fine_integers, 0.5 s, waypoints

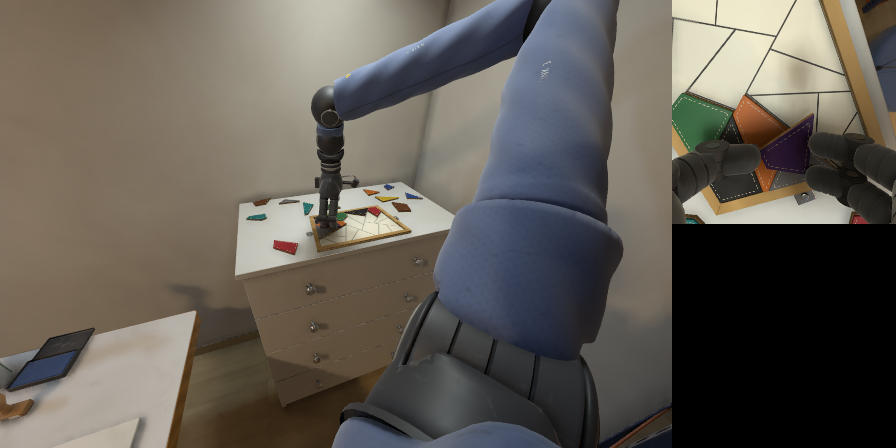R 528 -571 40, 0 0 -100, -51 86 0, 38, tips 0 -31 159, 15 29 160, -15 29 160. Base. Head -51 32. Camera 109 -78 433, 53 -66 -53, -78 -63 0
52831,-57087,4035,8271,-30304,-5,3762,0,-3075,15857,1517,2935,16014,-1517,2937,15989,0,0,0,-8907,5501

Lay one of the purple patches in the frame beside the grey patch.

50033,-50599,2744,14999,-27458,-215,2275,0,-2654,15633,1517,2544,15893,-1517,2545,15868,-11,-4,-1,-8903,5502
